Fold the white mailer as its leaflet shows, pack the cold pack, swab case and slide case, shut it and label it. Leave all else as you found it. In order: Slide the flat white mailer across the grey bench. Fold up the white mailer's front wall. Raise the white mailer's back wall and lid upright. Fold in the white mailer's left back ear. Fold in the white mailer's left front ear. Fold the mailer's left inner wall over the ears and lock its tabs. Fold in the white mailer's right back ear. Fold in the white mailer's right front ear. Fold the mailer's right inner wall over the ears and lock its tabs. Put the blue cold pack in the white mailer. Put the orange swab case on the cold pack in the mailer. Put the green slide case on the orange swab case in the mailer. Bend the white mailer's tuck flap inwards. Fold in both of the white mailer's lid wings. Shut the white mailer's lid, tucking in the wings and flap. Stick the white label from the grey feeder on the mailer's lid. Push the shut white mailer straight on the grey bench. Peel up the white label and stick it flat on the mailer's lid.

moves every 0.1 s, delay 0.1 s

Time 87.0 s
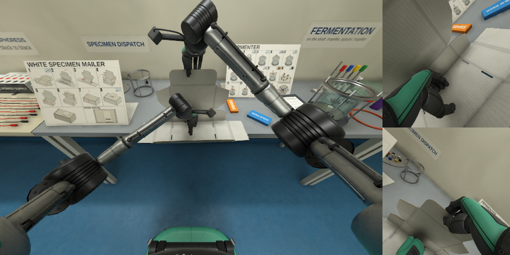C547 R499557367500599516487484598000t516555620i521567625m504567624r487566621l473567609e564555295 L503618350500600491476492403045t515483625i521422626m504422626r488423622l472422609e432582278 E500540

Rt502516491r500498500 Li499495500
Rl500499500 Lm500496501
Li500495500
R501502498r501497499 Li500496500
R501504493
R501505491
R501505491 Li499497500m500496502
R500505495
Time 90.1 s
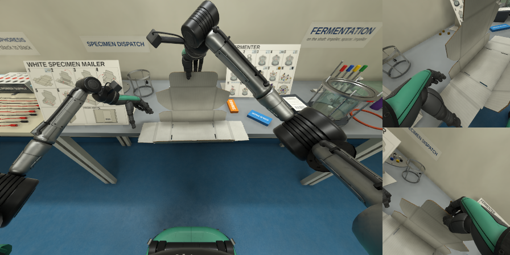C547 R499558363500599517487483598000t516555620i521567625m504566624r488565621l473566609e566558294 L446605354530592475461488409096t515512623i521394624m504393625r487393622l472398604e401575264 E500540

R500505500 L522514510496500500500
L522508496496500502500
Rr500497499 L517503486496501503500
R500504500 L511500481497502505500
L507498478498503506500
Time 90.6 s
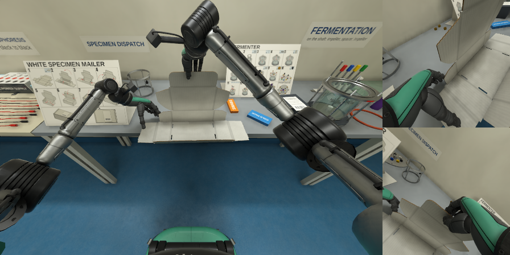C547 R499557363500599517487484598000t516555620i521567625m504566624r488565621l473566609e566557294 L455610355528590468460480410096t515512623i521394624m504394625r487393622l472398604e408576271 E500540

R500505500 L509497477499503507500
L513497478500503508500
L517497481501502509500
R500504500 L520498484501501509500
L522497489500499509500i501502501
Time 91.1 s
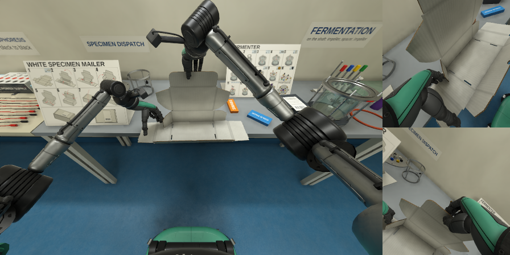C547 R499557363500599517487484598000t516555620i521567625m504566624r488565621l473566609e566557294 L461608344513594467460474412096t515512623i521393624m504394625r487393622l472398604e405577267 E500540

R500505500 L524496492500497510500i501502501
L525497495500495510500
L525497498500493509500
L524497501499492508500i501501500
L523497502500491506500
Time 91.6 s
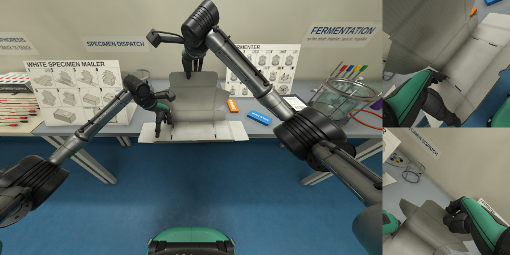C547 R499557363500599517487484598000t516555620i521567625m504566624r488565621l473566609e566557294 L473606341499595468474469409096t515512623i521395625m504394625r487393622l472398603e412576273 E500540

L522498504500491505500
L520498506500492504500i501498499
L517498509501491502500
L514499510503490501500e512496508
L510500508503492500500i500499500
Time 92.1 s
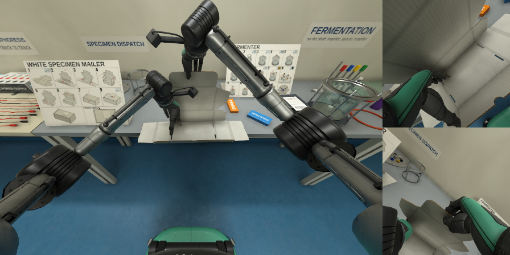C547 R499557363500599517487484598000t516555620i521567625m504566624r488565621l473566609e566557294 L484605344498595468493468406096t515512623i522395624m504394626r487393622l472398603e423575280 E500540

L505499505502494500500i499499500
L498497499501499499500
L490495492500505498500m500498499
L482493485499509498500
L477490481500510497500m500499500
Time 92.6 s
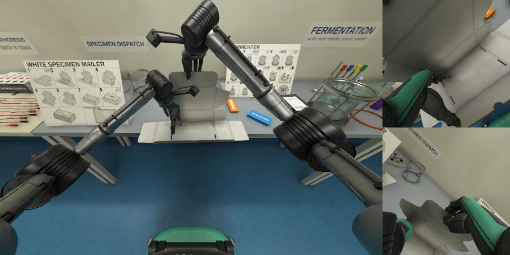C547 R499557363500599517487484598000t516555620i521567625m504566624r488565621l473566609e566557294 L484604344500596471496471405096t515512623i521394624m504394625r487393622l472397603e422575280 E500540

L473488479503510496500m500501500
L471487477505508495500
L471489471504505493500
L473492465503503490500
L476495458501501488500
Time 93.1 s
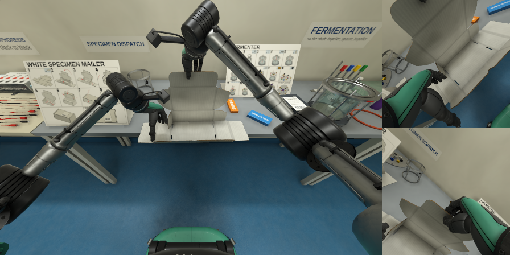C547 R499557363500599517487484598000t516555620i521567625m504566624r488565621l473566609e566557294 L468597329506597477478479405096t515512623i521394624m504394625r487393622l472397603e404576266 E500540

L479498454499498486500
L482505456498496486500e459479440
L485513461499496487500e461462442
L492521473500496490500e473463456
R500504501 L498528487501496493500
